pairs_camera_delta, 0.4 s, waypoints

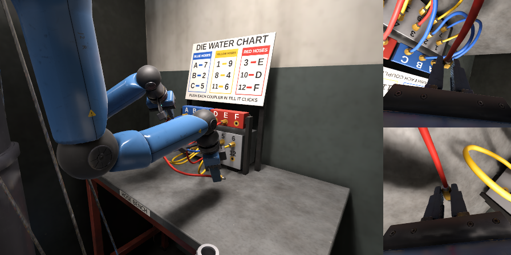R 86 166 716, 23 81 53, 1 -55 83, 18. L -92 -49 832, 18 47 87, -98 11 14, 18. Base. Camera 384, 1 -97 -22

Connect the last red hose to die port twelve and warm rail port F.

R: position x=+35 y=-14 z=+48 rotation rx=+13.7 ry=-20.8 rz=-4.3 grip=-18 | L: position x=+129 y=-9 z=-41 rotation rx=+1.1 ry=+18.6 rz=+7.7 grip=-18 | base forward=+0 left=+0 turn_left=+0.0
